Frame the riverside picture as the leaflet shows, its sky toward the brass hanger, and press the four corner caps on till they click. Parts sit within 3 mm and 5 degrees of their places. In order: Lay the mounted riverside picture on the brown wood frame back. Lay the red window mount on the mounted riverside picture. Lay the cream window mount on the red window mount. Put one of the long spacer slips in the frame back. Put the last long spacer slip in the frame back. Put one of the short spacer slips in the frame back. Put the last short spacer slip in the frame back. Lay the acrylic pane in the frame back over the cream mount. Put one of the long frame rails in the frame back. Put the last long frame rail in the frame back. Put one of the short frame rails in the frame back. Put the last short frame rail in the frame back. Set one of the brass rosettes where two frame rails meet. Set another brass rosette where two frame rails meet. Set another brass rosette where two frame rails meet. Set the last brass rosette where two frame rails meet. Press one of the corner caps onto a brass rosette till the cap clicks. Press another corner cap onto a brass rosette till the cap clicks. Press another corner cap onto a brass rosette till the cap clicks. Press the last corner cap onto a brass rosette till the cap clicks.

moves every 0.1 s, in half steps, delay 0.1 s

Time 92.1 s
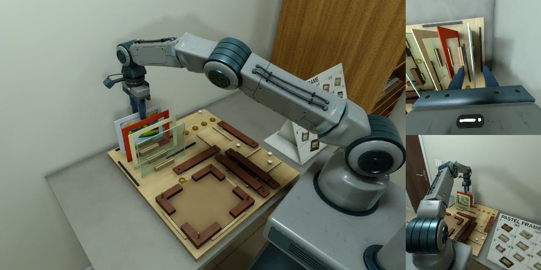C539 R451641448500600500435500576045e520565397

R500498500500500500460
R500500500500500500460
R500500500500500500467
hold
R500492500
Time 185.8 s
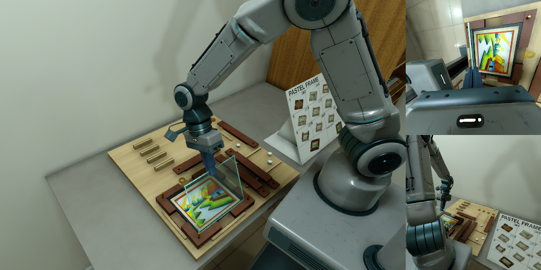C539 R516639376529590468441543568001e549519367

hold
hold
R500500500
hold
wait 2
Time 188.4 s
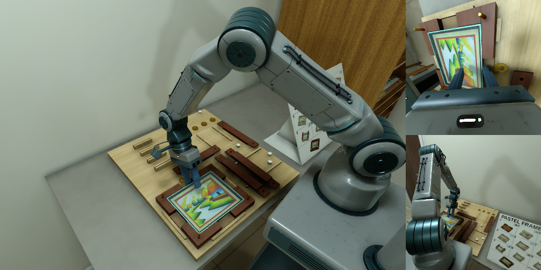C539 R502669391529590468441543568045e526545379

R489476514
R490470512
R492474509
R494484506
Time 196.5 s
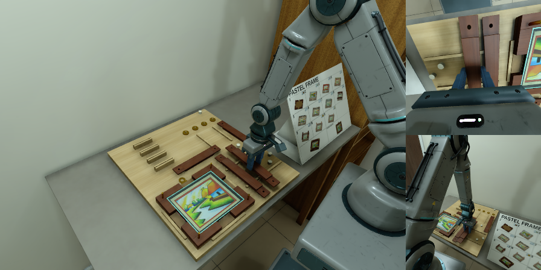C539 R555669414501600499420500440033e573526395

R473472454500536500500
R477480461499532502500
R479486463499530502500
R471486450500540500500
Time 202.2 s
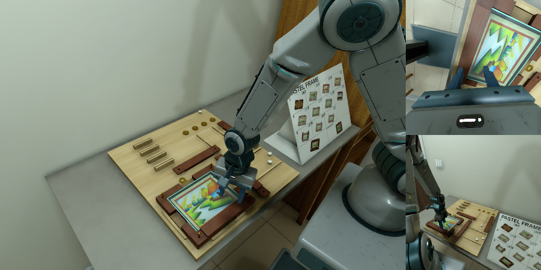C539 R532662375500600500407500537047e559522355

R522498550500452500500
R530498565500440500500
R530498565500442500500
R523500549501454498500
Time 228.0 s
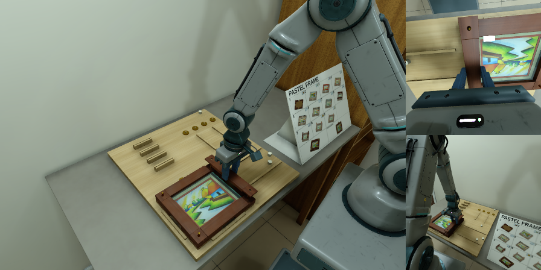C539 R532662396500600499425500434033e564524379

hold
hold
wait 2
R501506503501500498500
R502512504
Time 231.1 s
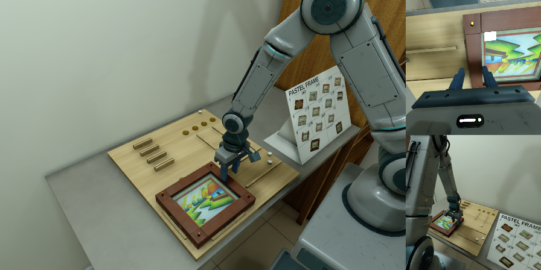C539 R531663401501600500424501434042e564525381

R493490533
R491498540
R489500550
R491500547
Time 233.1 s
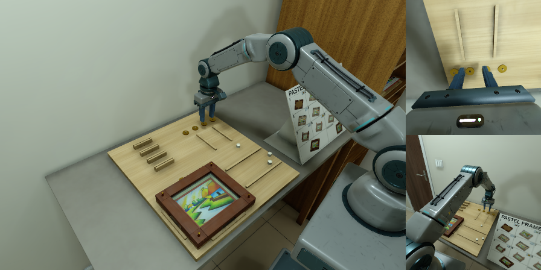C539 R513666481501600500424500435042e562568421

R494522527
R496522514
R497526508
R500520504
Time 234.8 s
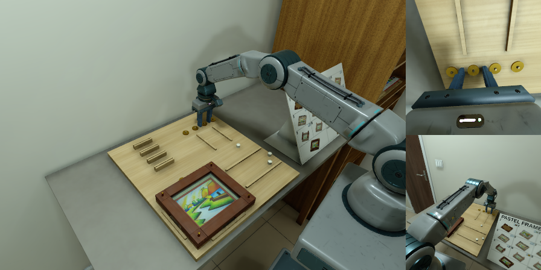C539 R512677486500600499424500435042e561580424

hold
hold
hold
R500500500500500500460
R500500500500500500460
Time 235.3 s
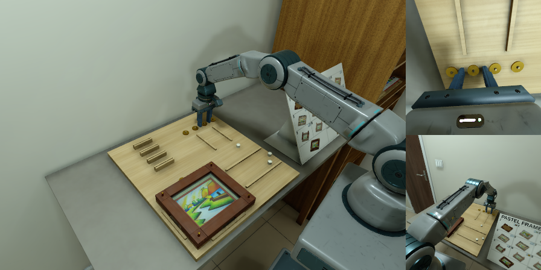C539 R512677486500600499424500435037e561580424

R500500500500500500473
hold
R500494500
R500482500
R499474497
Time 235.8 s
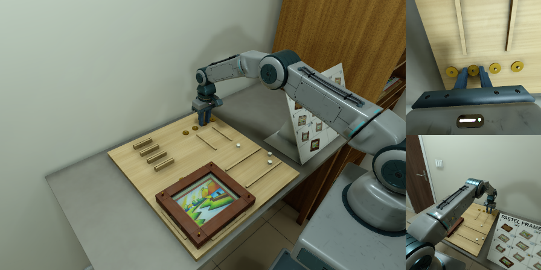C539 R512676486500600499424500435027e561579424

R501474491
R501480484
R501482479
R502480475
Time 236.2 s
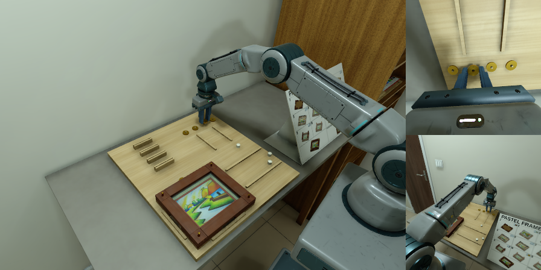C539 R512672484500600499424500435027e561575423

R502476471
R501478469
R501486472
R501490465
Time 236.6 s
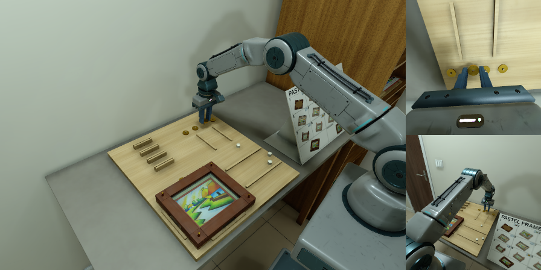C539 R512668478500600499424500435027e561566420

R503488444
R502482416
R504480391
R505480379
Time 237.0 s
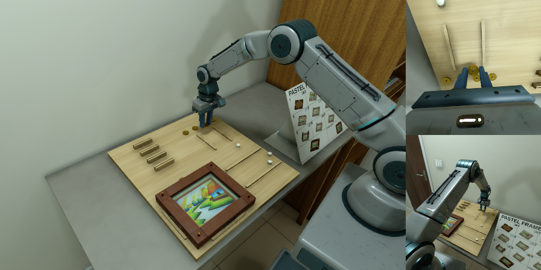C539 R513665462500600500424500435027e561552412

R506478373
R505478375
R506478377
R506482392
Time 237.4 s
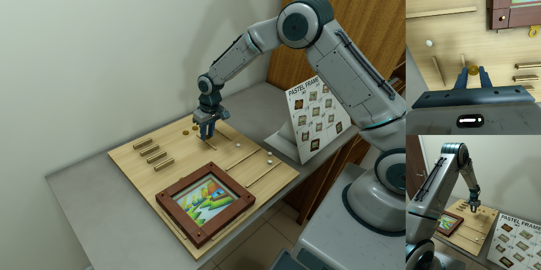C539 R514660437500600500424500435027e560538398

R503486414
R502494442
R501500462
R502508468
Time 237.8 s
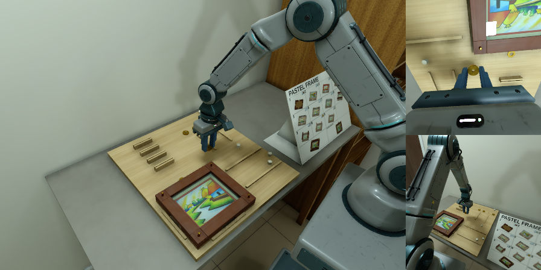C539 R515659424500600500424500435027e561533391

R501516458
R502520461
R500516474
R501510491
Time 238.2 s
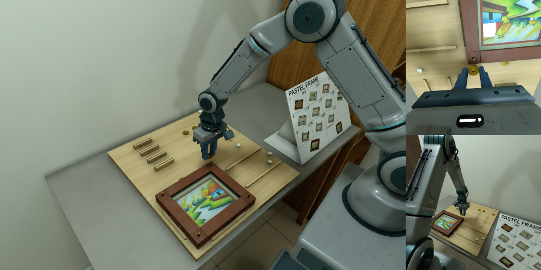C539 R515662417500600500424500434027e559533388

R501506498
hold
hold
R500498500
hold
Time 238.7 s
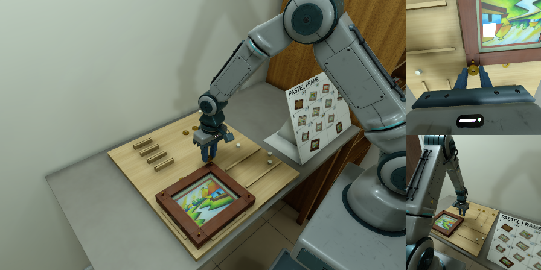C539 R515663416500600499424500435027e558533388

hold
hold
R507502493501500498500
R513506484
R515506481
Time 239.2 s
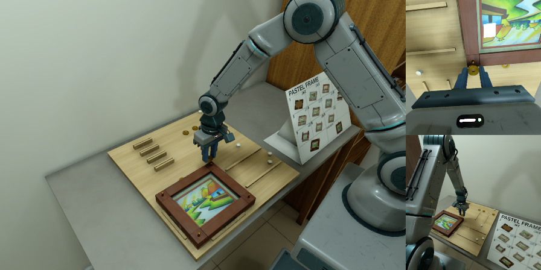C539 R516663415501600500424500435027e558533388

R511506486
R506506494
R501508498
R500508500
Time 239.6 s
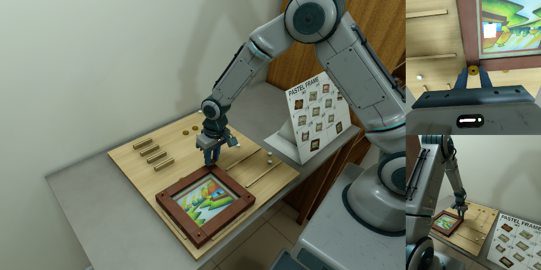C539 R518664413501600500424501435027e558532386

R500510500
R500514500
R500518500
R500514500
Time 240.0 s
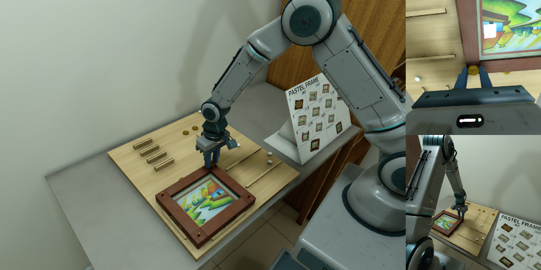C539 R518667413501600500424501435027e557534387

R500508500
R500504500
hold
hold
R500502500500500500514
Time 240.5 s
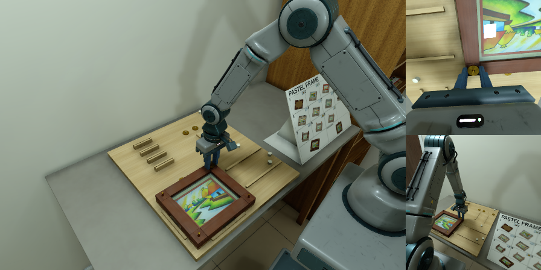C539 R518668413501600500424500434027e556535388

hold
hold
hold
R500492500
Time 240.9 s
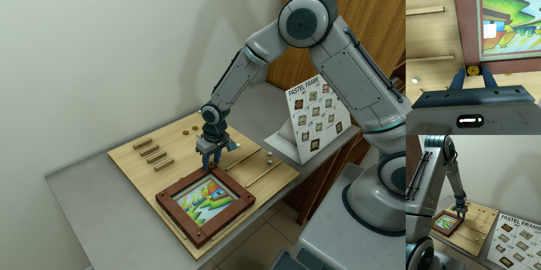C539 R517668413501600500424500434041e556535388

R501478503
R498468506
R500470512
R495476523
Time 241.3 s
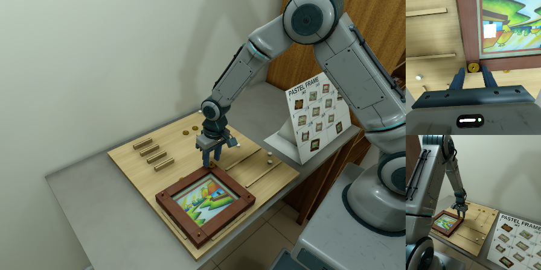C539 R517664414501600500424500434041e558533387

R492476535
R490478541
R493488536
R491498540
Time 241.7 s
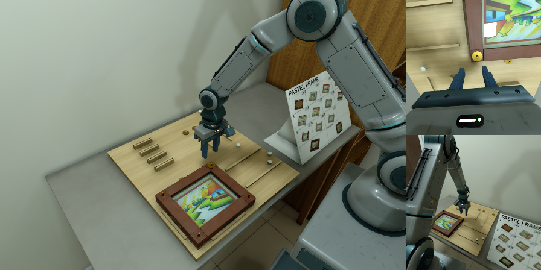C539 R516660421501600500424500435041e560532390

R485504560
R479508587
R475510612
R471510626
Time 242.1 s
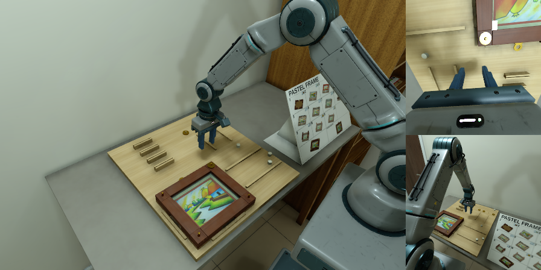C539 R512661437501600499424500435041e559540398

R469510632
R472512625
R475512612
R479508587
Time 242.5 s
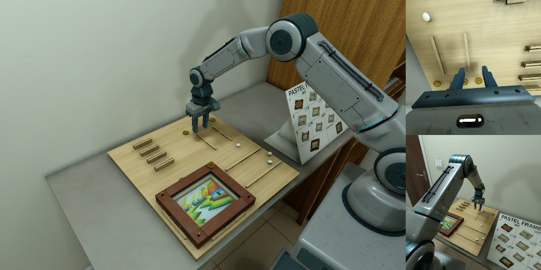C539 R507663459501600499424500435041e557552408

R486506555
R490510537
R490520537
R491526540
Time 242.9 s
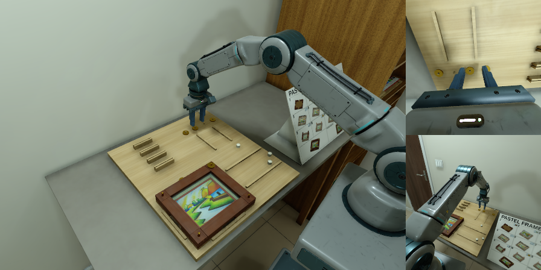C539 R504665471501600499424500435041e556563415

R493524533
R496522521
R497526512
R498524506
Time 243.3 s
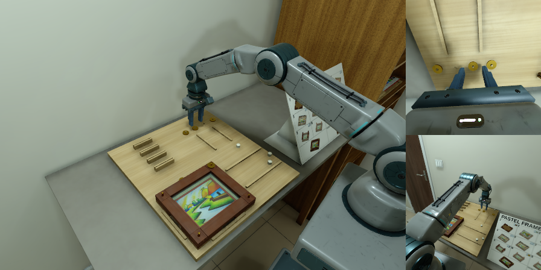C539 R502670477501600500424500435041e556573418

R499514502
R500502500
hold
hold
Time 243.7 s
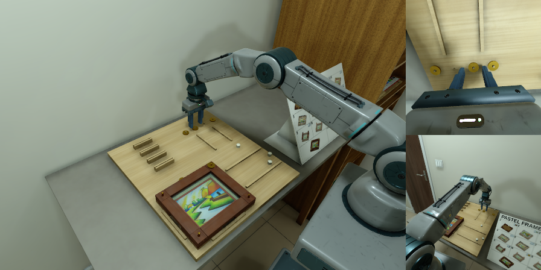C539 R502673477501600500424500435041e555576419

hold
R500508500
R500518500
R500526500
R498524499
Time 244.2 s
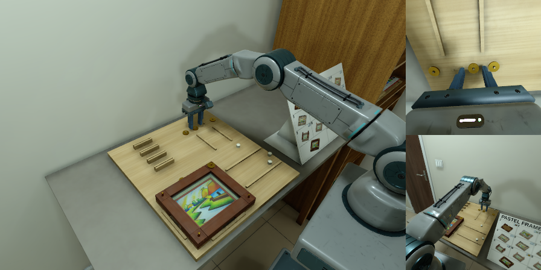C539 R502675477501600500424500435041e555578419

R500514500501500503500
hold
hold
hold
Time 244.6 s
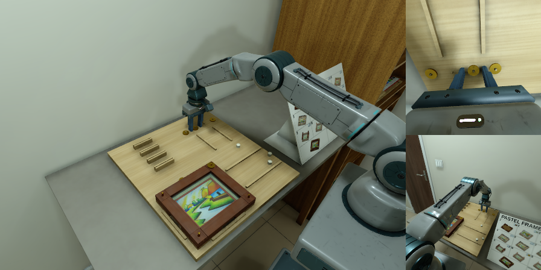C539 R502677477500600500424500435041e555579419

hold
R500500500500500500460
hold
hold
hold
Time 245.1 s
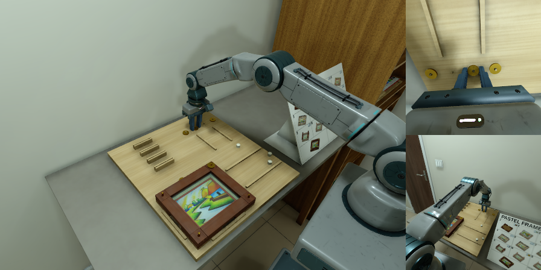C539 R502677477500600500424500435027e555579419

R500494500
R500484500
R498476496
R498476489
R496478483
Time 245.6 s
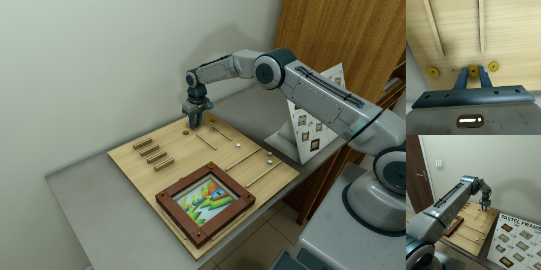C539 R502674477500600500424500435027e555576419

R495480482
R494480477
R491478470
R490480467
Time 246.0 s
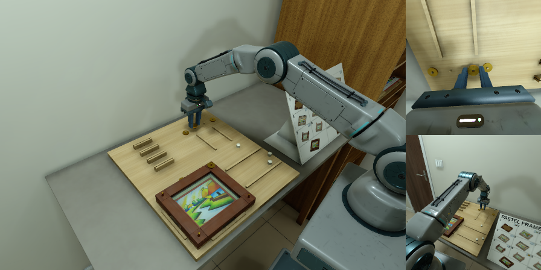C539 R501669472500600500424500435027e555570416

R492486471
R491492463
R485492442
R476488413
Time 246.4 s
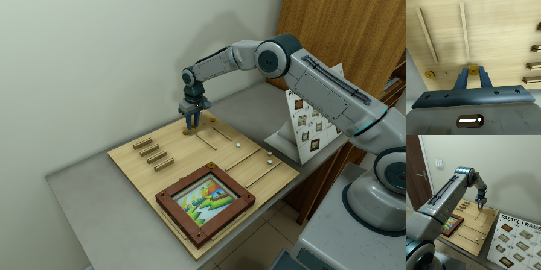C539 R498667464500600500424500435027e553564412

R469486389
R467484378498500499500
R467484374
R465482375
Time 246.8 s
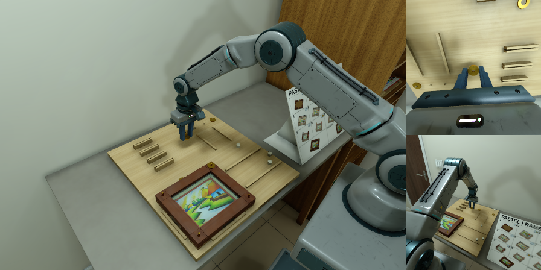C539 R493665444500600500424500435027e550556403

R465484375
R465484375
R467484374
R466484376
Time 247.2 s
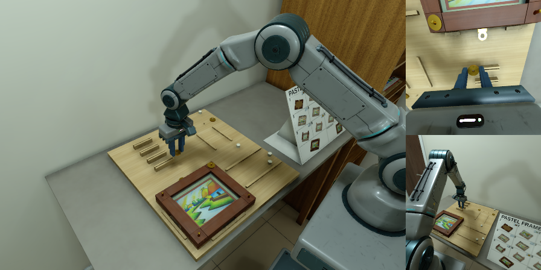C539 R485661415500600500424500435027e546546385

R467486378
R470486395
R478490417
R485494442
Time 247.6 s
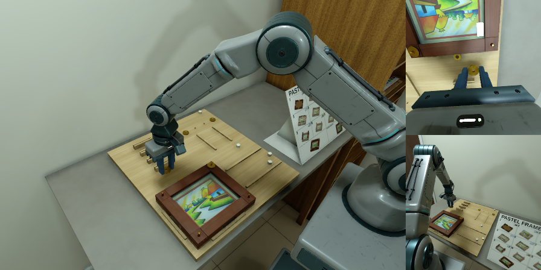C539 R480659395500600500424500435027e543544375

R489502462
R490510467
R489518462
R489520462
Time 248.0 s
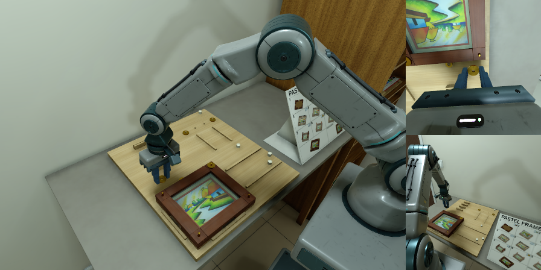C539 R477660386500600500424500435027e541544368

R493518474
R499512490
hold
hold
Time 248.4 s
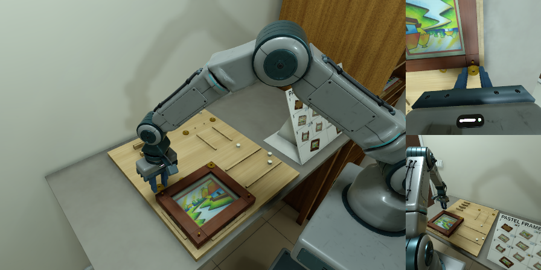C539 R476663382500600500424500435027e540546367

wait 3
R506502494
R510504488502500501500
R513506484
R510506488
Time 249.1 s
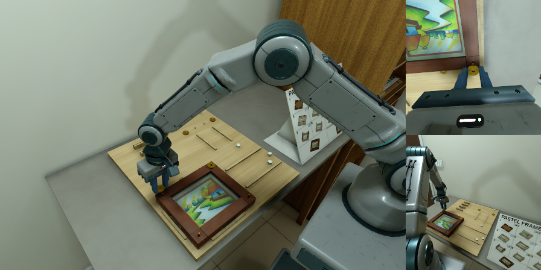C539 R477663381500600500424500435027e540545365

R506506494
R503506499
R503508499
R500510500
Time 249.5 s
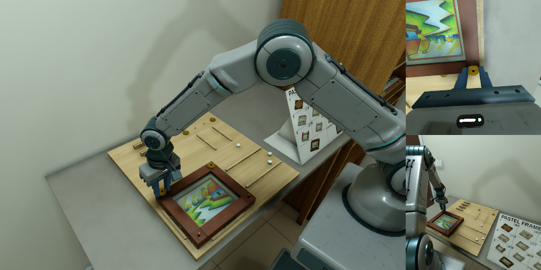C539 R479665379500600500424500435027e540545365

R500514500
R500516500
R500514500
R500510500
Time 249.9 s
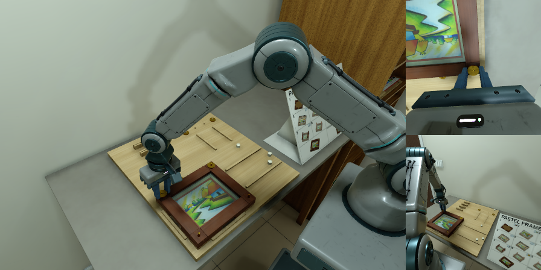C539 R479667379500600500424500435027e539547365

hold
hold
hold
R500502500500500500514
hold
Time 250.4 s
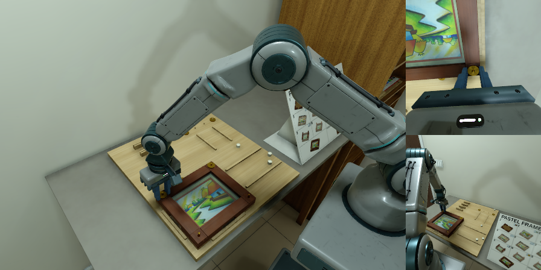C539 R479668379500600500424500435027e539547365

hold
hold
R502490501
R501476503
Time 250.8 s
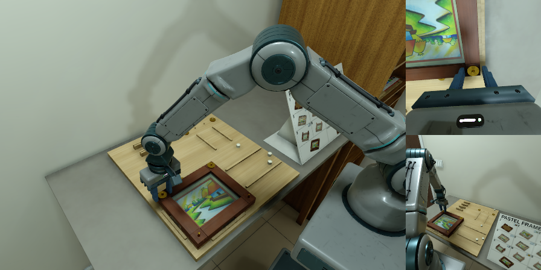C539 R479668379500600500424500435041e539547365

R501468506
R502472511
R505476522
R505476537
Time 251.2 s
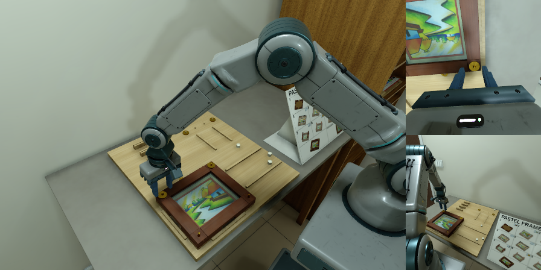C539 R479663382500600500424500435041e541543366

R506478542
R506486535
R507494538
R507500555
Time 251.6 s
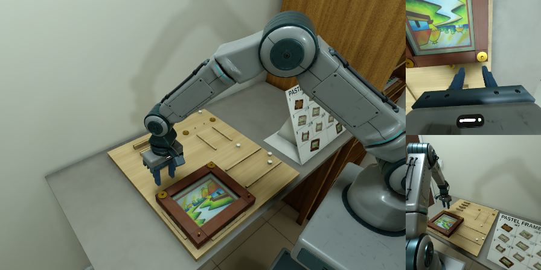C539 R480659389500600500424500435041e543542370

R514506585
R516508611
R518508626
R519508632
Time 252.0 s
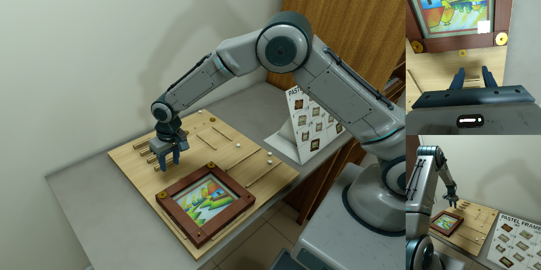C539 R483660406500600500424500435041e544544378

R521508633
R522508631
R522508631
R521508630
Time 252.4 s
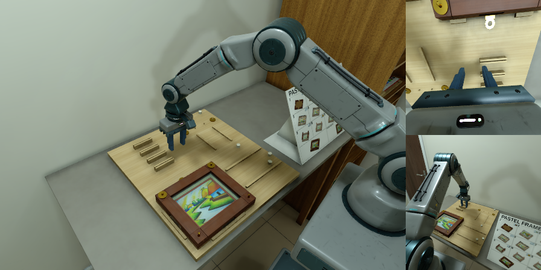C539 R487662433500600500424500435041e547551393

R518508623501500498500
R517508609
R513506582
R508504553
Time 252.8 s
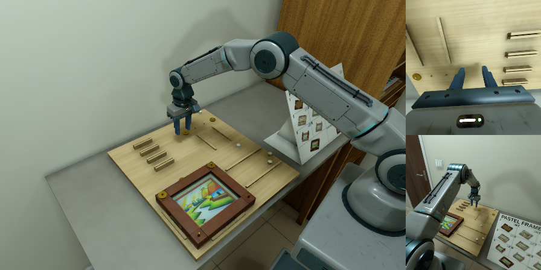C539 R491664458501600500424501435041e550564408

R505510537
R507522538
R507528540
R505522532
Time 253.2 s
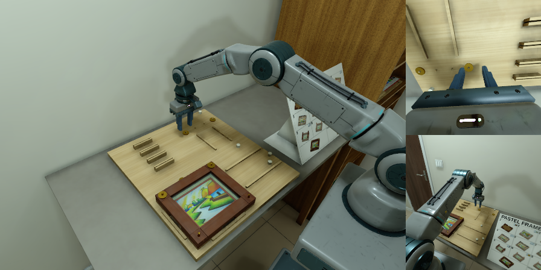C539 R492667465501600500424501435041e550569411

R501520520
R501524510
R501526506
hold
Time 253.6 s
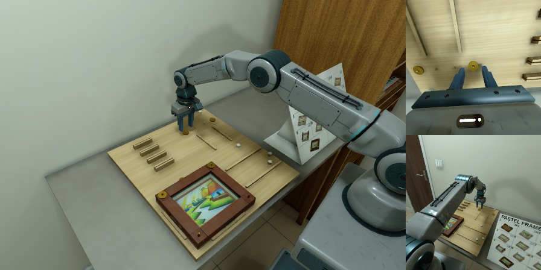C539 R492672469501600500424501435041e550576414

hold
hold
hold
hold
R500510500
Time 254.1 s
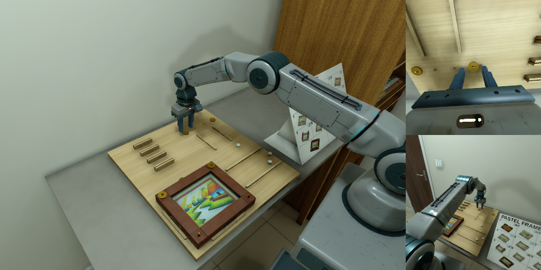C539 R492672469501600500424501435041e550578414

R501520498497500501500
R501526498
R500522500
R500514500
